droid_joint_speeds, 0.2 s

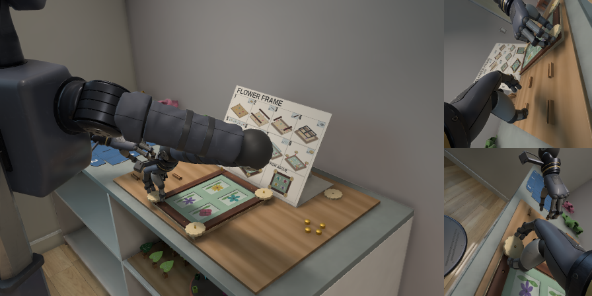R joints 47 63 -88 128 42 -38 15, 348 -132 54, 1 2 -100, 48 88 2, 53, tips 15 12 125, 24 79 125, 6 80 125, -10 43 56, -22 42 51. L joints 66 40 -105 100 68 0 -32, 499 2 76, 45 -36 -82, 4 92 -38, 48, tips 15 -15 124, 23 -78 125, 6 -79 125, -10 -40 66, -21 -39 60. Torso joints 753. Base. Camera -574 -769 748, 82 36 -44, 38 -93 -5

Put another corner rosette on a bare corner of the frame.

[-0.05, -0.03, -0.01, -0.06, -0.05, 0.04, 0.00, 0.61, 0.000, 0.000, 0.000, 0.000, 0.000, 0.000, 0.000, 0.000, 0.000, 0.000, 0.000, 0.000, 0.000, 0.000, 0.000, 0.00, 0.00, 0.00, 0.00, 0.00, 0.00, 0.00, 0.49, 0.000, 0.000, 0.000, 0.000, 0.000, 0.000, 0.000, 0.000, 0.000, 0.000, 0.000, 0.000, 0.000, 0.000, 0.000, 0.000, 0.000, 0.000, 0.00]
